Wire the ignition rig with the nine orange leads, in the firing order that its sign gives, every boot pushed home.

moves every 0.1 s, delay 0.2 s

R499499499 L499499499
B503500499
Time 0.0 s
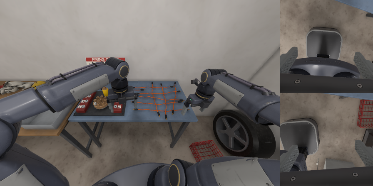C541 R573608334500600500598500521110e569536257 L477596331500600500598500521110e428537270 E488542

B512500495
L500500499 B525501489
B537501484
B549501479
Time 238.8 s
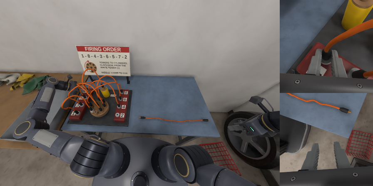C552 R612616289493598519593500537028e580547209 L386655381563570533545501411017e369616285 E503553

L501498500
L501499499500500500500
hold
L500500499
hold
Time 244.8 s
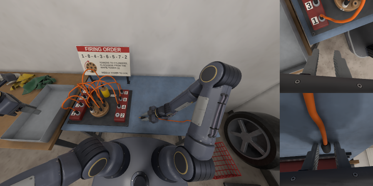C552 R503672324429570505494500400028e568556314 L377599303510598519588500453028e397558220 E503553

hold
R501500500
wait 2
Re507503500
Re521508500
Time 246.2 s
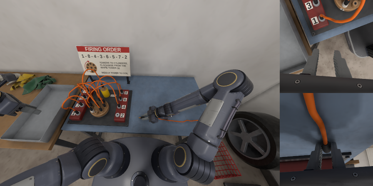C552 R503672324429570505494500400016e588566313 L377599303510598519588500453028e396559220 E503553

Re511510498
Re509508499
Re507507499
hold
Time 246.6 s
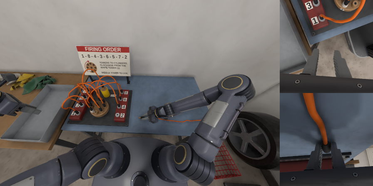C552 R503672324429570505494500400016e594571312 L377599303510598519588500453028e396559220 E503553

Re505505499
hold
R501499500e505504499
R501495499
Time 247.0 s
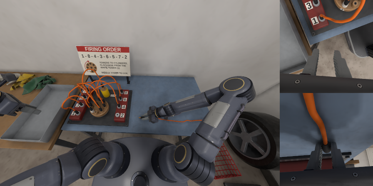C552 R503672324429570505494500400016e597573312 L377599303510598519588500453028e396559220 E503553

R501489499500498498500
R503484498500495495500
R505480497500491491500
R508478497501486486500
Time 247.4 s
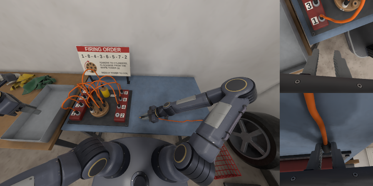C552 R503670324429571504494500400016e597571310 L377599303510598518588500453028e396559220 E503553

R510477497502482482500
R512477497504480479500
R513477498506479477500e454465470
R514479499507478477500
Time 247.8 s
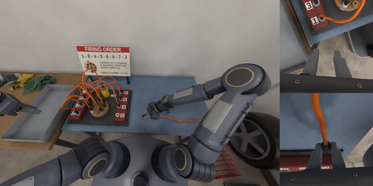C552 R506661323443582493513501401016e578549303 L377599303510598518588500453028e396559220 E503553

R515479499508478478500
R515478500511478479500
R514478501513478479500
R513478502513478481500
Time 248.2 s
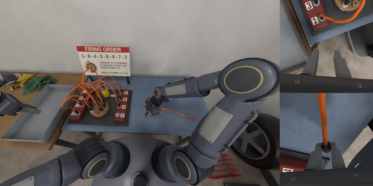C552 R511652322475596489543501410016e562537291 L377599303510598518588500453028e396559220 E503553

R513477503515478481500
R513476503517478483500
R512476504518478484500
R511476505518478486500
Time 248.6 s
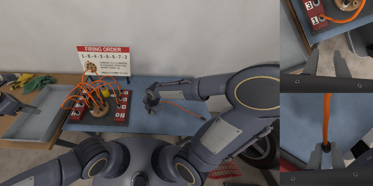C552 R517643323503600505569501427016e557532280 L377599303510598518588500453028e396559220 E503553

R510475505520478488500
R509474505521478490500
R506475504521478491500
R500478501520477493500
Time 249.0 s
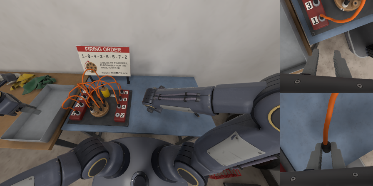C552 R521633325517592535588501453016e560530269 L377599303510598518588500453028e396559220 E503553

R491484497517476495500
R477493490514474498500
R463502483509472499500
R451511477504470500500
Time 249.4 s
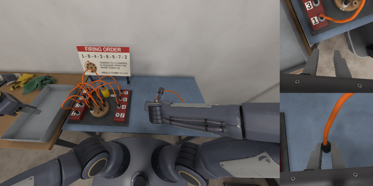C552 R521624326509577564599501485016e569530260 L377599303510598519588500453028e396559220 E503553

R442517472501469500500
R439520469500468500500
R440521469500469500500
R449525473499473500500
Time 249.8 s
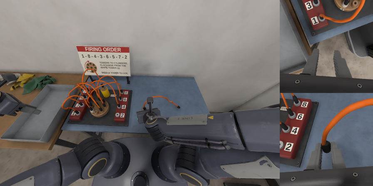C552 R502627318482571568597500526016e564529261 L377599303510598519588500453028e396559220 E503553

R458530479499478501500e453506532
R469531490499485501500 L501499500
R475530501500491501500
R478524514
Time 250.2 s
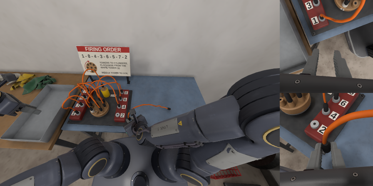C552 R480638307458571556579499561016e546529271 L377599303510598519588500453028e396559221 E503553

R477518524
R474510531500500500500
R473504531
R476500528e488507507
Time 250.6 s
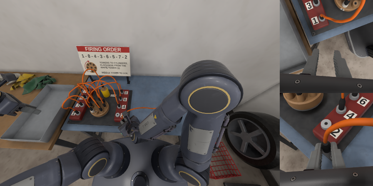C552 R469648311453571552574500567016e531536285 L377599303510598519588500453028e396559220 E503553

R481499522e489505504
R488499514e492504502
R494499507e496502502
R498499503e498501500
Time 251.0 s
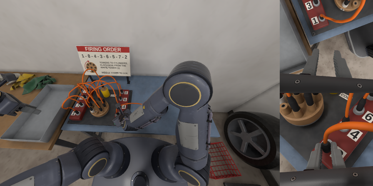C552 R459650322453571552574500567016e526540290 L377599303510598519588500453028e396559220 E503553

Re499500500
hold
hold
hold
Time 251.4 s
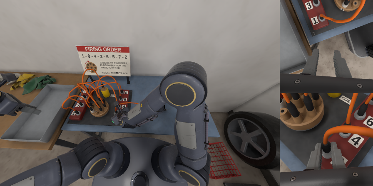C552 R457649325453571552574500567016e525540290 L377599303510598519588500453028e396559220 E503553

R501500499
R501503500
R501505500501500501500
R501506500
R501507500
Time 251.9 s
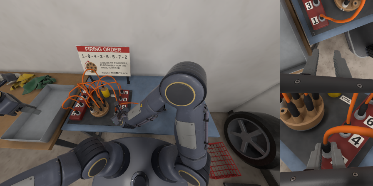C552 R457650325453571552574500567016e524541291 L377599303510598519588500453028e396559220 E503553

R501509500
R501510500499500500500
R501508499
hold
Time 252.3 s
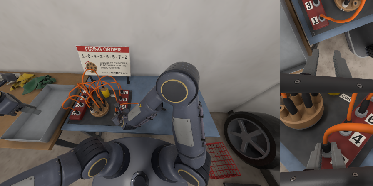C552 R457653325452570553574500567016e523543295 L377599303510598519588500453028e396559220 E503553

hold
R501508499499500499500
R501512500499500498500e491506503
R501515500498500498500e490508504
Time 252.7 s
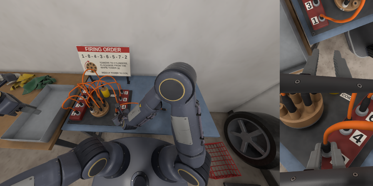C552 R457654325452570553574500567016e522544296 L377599303510598519588500453028e396559220 E503553

R501517500
R501515500
R501513500
R501508500
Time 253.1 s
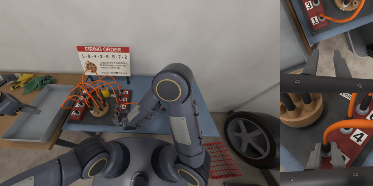C552 R457656325452570553575500567016e521545297 L377599303510598519588500453028e396559221 E503553

R501503499499499499500
R501500499500499500500
R501498499
R501497499
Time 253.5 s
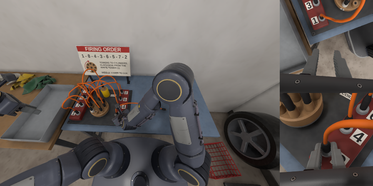C552 R457655325452570553574500567016e521545296 L377599303510598519588500453028e396559221 E503553

hold
hold
R501498499500500501512
R501500499
R501500499500500500500
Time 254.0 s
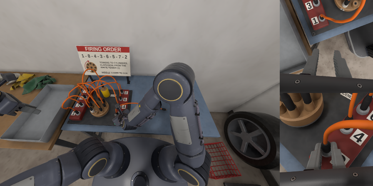C552 R457655325452570553574500567016e522545296 L377599303510598519588500453028e397559220 E503553

hold
hold
hold
hold
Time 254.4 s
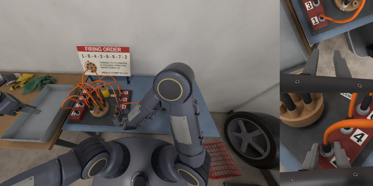C552 R457655325452570553574500567028e522545297 L377599303510598519588500453028e396559220 E503553

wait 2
R503496497 L508502498499498501500
R506490494 L517505496498495501500
R510482489 L531508492497490501500
R514476485e517480474 L543512489496485501500
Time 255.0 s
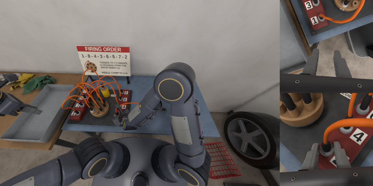C552 R458655324452570553574500567028e522545296 L379600303509598518589500454028e397559220 E503553

R517469482e524475464 L555516486495481502500
R520466480 L561519485494479502500
R524466482500501500500 L565520486493478501500e518493493
R530470488499501499500 L566520488493477500500e514490500
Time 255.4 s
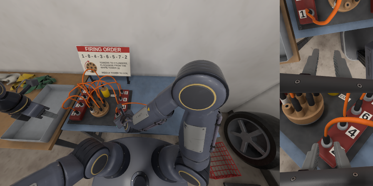C552 R464644318452570553574500567028e530537287 L397605299503599513597500475028e404556215 E503553

R538476498498502498500 L566521494493477499500e511484511
R546481506497503497500 L567522499493477499500
R550489513496503496500 L561520505494480498500
R552493517495503496500 L558518509494481498500
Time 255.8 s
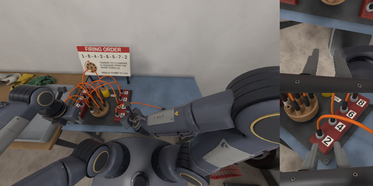C552 R477632315454572552575500566028e548529271 L423614295499600504600501508028e411551215 E503553

R550496517495504496500 L553516511495482497500
R549495515496504496500 L551516511496483497500
R548495511496503496500 L550516511496484497500
R552495507495503495500 L553517512495483497500
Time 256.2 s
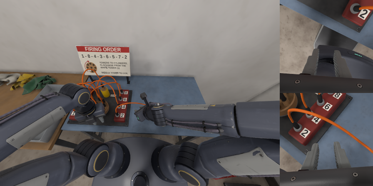C552 R497629321461577550579501561028e566530262 L446622298501600495594501534028e414541231 E503553

R555495503495504495500 L556517513495481496500
R558494498495504496500e522511458 L559518514496480495500
R563493492494504496500 L563519515496479495500
R566492489494504495500 L567521516496478494500
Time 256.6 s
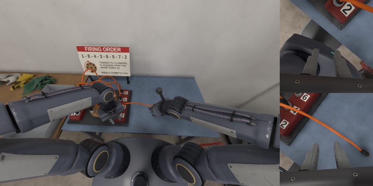C552 R519627324468583546582500557028e579533250 L467629302506599489582501557028e418534254 E503553

R567492489494503495500 L568521519496477494500
R567492489493504495500 L566521522497478494500
R570492489493505495500 L565521528497477493500
R568493488493505495500 L561520534497477493500
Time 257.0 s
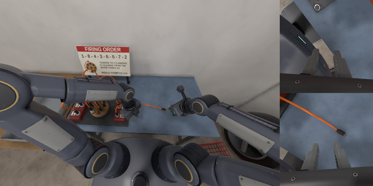C552 R546624320474588541585501552028e586540231 L494638309517598486560501580028e429533281 E503553

R567493485493504495500 L558519540498477492500
R564493480493504495500 L555520543499478493500
R562492473493505495500e497508482 L554520544500478493500
R559492467493505495500 L549520541500480493500
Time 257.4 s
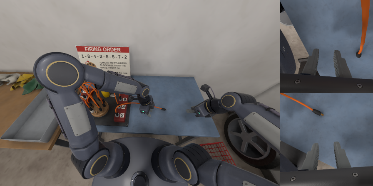C552 R574621314481592534588501547028e586544220 L518647323529595489532501595028e446539301 E503553

R558492461493505496500 L542519535501483494500
R554493460493504496500 L532516526501487495500
R546494463493504496500 L521511516501492497500
R538495469494503496500 L511507509
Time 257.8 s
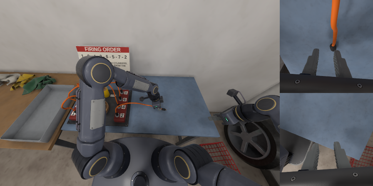C552 R597618300487596527591501541028e583548211 L537656338538592497506501600028e462548312 E503553

R526496479495502497500 L504503504
R516497488
R507498494
hold
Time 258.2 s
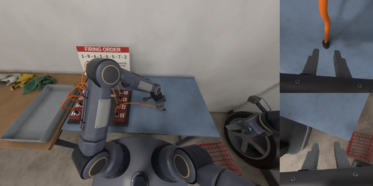C552 R611616289491598520593501537028e581549208 L542658341540592499501501600028e467551315 E503553

L499499499
hold
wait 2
R497499499 L498499500
hold
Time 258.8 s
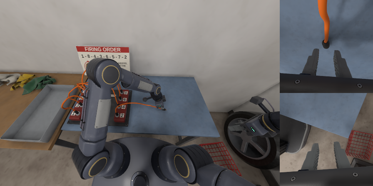C552 R612616288492598520593500537028e581549208 L542658341540592499502500600028e467551314 E503553

hold
hold
L504506499500496504500
L509514498500494508500
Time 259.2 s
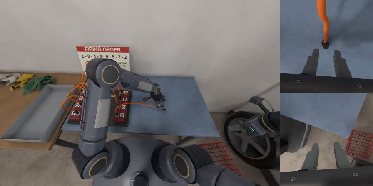C552 R612616288492598519593500537028e581549208 L541658341540592499502500600028e467551314 E503553

L513521497500493510500
L511524498500493510500
L506521498501495507500
L501513499
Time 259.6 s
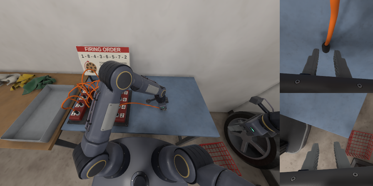C552 R612616288492598519593500537028e581549208 L545665341530595502493500600028e478553312 E503553

L498506499
hold
hold
hold
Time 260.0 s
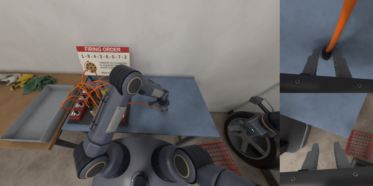C552 R612616288492598519593500537028e581549208 L546670341526597503490499600028e486556310 E503553

L500499500500500500472
hold
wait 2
L499499499
hold
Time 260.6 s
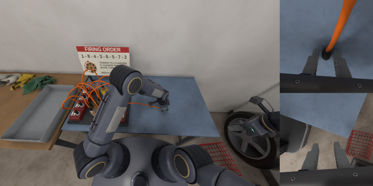C552 R612616288492598519593500537028e581549208 L546670341526597503490499600028e486556310 E503553

hold
hold
L498494499
L497487498500502500500
L491476497500505502500
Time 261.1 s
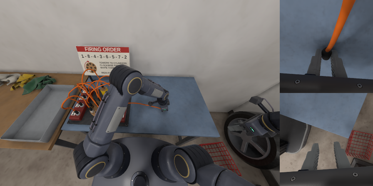C552 R612616288492598519593500537028e581549208 L546670341526597503490499600017e486556310 E503553

L485467495500509504500
L477455492500514507500
L470449490500518509500
L464444489501521510500
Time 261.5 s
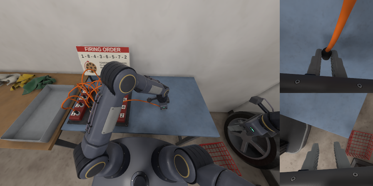C552 R612616288492598519593500537028e581549208 L542659339522597501499499600017e481551307 E503553

L462444489502523511500e466477480
L461444489503524511500
L460444490504524511500
L460445490505524511500
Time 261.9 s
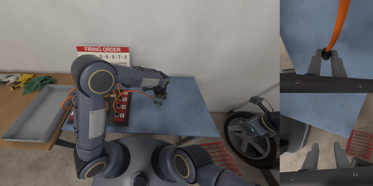C552 R612616288492598519593500537028e581549208 L528636335508600499530498595017e468540299 E503553

L459447490505524511500
L455455488506524510500
L450466487507523509500
L444478486508523508500
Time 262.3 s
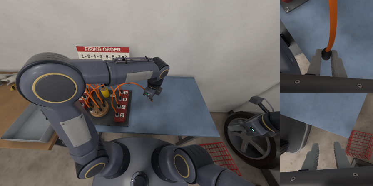C552 R612616288492598519593500537028e581549208 L512614331494600506561499579017e454533288 E503553

L440488485509523508500
L437495484509523507500
L435498483509524506500
L435499484510524505500
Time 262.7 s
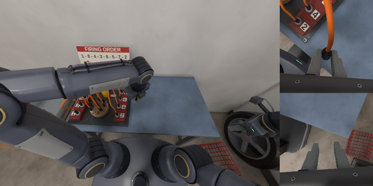C552 R612616288492598519593500537028e581549208 L489606325488597521584498555017e435530274 E503553

L434499483511524505500
L435498483511523504500
L438498483511523502500
L438500484511523501500
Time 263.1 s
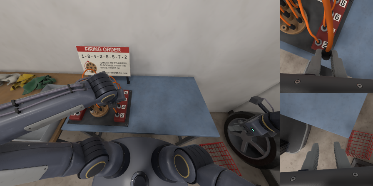C552 R612616289492598520593500537028e581549208 L462606319492592539597498523017e410538251 E503553

L439502484510523501500e461579432
L441504484510523500500e478584435
R500500501 L441506483511522499500
L441509483511522498500
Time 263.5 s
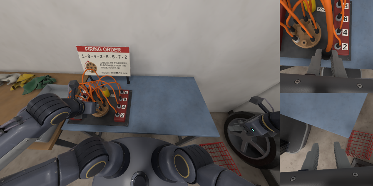C552 R612616289492598520593500537028e581549209 L437606312507585553599498489017e389565222 E503553

L444512484510522497500
L454516490508520497500e497567492
L467520498506516498500e504537492
L485525509504510499500e507507493
